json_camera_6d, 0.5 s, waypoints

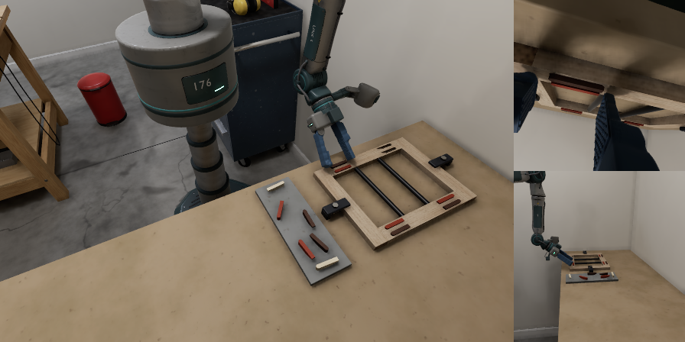R 260 -42 820, 43 90 -6, 88 -40 23, 60. Base. Camera 628, -5 -68 -73
{"arm": {"position": [0.260, -0.042, 0.820], "rotation": [-0.186, 0.151, 0.971, 0.885, -0.404, 0.232], "gripper": 0.060}, "base": [0.000, 0.000, 0.000]}

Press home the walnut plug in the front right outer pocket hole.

{"arm": {"position": [0.232, -0.035, 0.808], "rotation": [-0.258, 0.183, 0.949, 0.890, -0.336, 0.307], "gripper": 0.060}, "base": [0.000, 0.000, 0.000]}
